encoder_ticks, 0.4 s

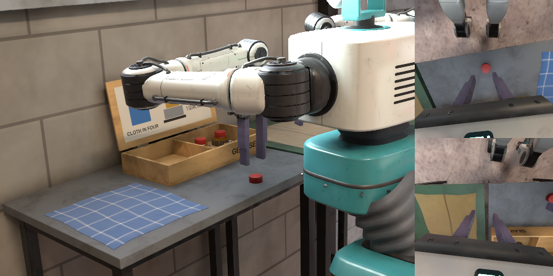R joints 101 51 -89 124 -89 91 -107, 407 -187 103, 18 0 -98, -1 100 0, 52. L joints 88 25 -83 117 89 -96 101, 357 56 58, 4 0 -100, -16 99 -1, 51. Torso joints 288. Base. Camera -669 921 486, 78 -56 -27, -59 -81 -5
3197,2624,1036,3456,1039,3085,828,52,3050,2335,1101,3384,3062,956,3196,51,288,0,0,2048

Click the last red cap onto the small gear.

3197,2623,1035,3456,1039,3086,829,52,3029,2347,1091,3414,3058,963,3225,51,288,0,0,2048
